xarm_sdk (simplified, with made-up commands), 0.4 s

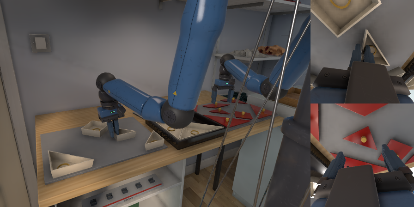R 540 -199 87, 0 0 -100, 0 -100 0, 94. L 384 419 34, 3 -10 -100, 25 -96 10, 12. Base. Camera -385 472 438, 90 -27 -33, -28 -96 3
right.set_servo_cartesian([540.0, -199.2, 86.7, 180.0, 0.0, 0.0])
right.set_gripper_position(850)
left.set_servo_cartesian([383.9, 419.4, 33.6, 174.3, -0.2, 14.3])
left.set_gripper_position(104)
base.move(0.0, 0.0, 0.0)

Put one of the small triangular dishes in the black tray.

left.set_servo_cartesian([384.2, 419.4, 36.4, 174.3, -0.2, 14.4])
left.set_gripper_position(2)
base.move(-0.1, -0.1, 0.0)
